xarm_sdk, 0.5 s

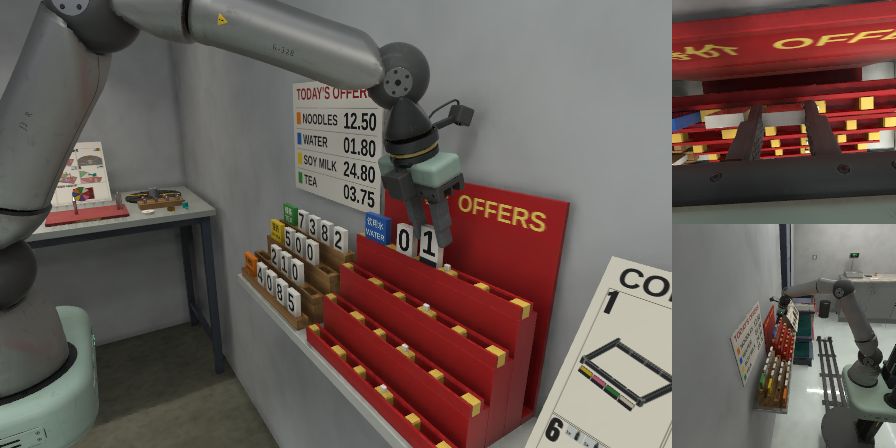R 590 -285 231, 34 0 -94, 1 -100 0, 35. Base. Camera 184 -683 408, 50 82 -28, 85 -52 0
arm.set_servo_cartesian([590.2, -284.7, 230.7, -180.0, -20.0, 0.3])
arm.set_gripper_position(270)
base.move(0.0, 0.0, 0.0)

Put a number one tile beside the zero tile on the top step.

arm.set_servo_cartesian([590.3, -284.6, 219.6, -180.0, -20.0, 0.4])
arm.set_gripper_position(200)
base.move(0.0, 0.1, 0.0)
